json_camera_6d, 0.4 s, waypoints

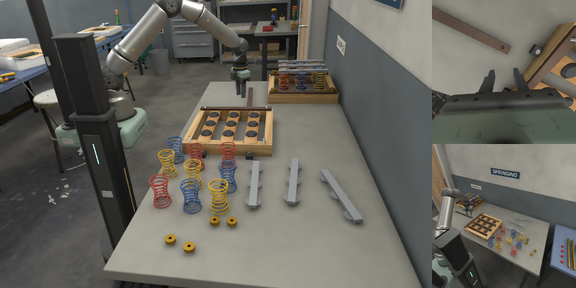R 120 -242 1537, 6 87 48, 39 42 -82, 40. Base. Camera 628, -6 -87 -48
{"arm": {"position": [0.120, -0.242, 1.537], "rotation": [0.917, -0.239, 0.319, 0.394, 0.423, -0.816], "gripper": 0.040}, "base": [0.000, 0.000, 0.000]}

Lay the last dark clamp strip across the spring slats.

{"arm": {"position": [0.158, -0.272, 1.633], "rotation": [0.566, -0.429, 0.704, 0.822, 0.225, -0.524], "gripper": 0.040}, "base": [0.000, 0.000, 0.000]}
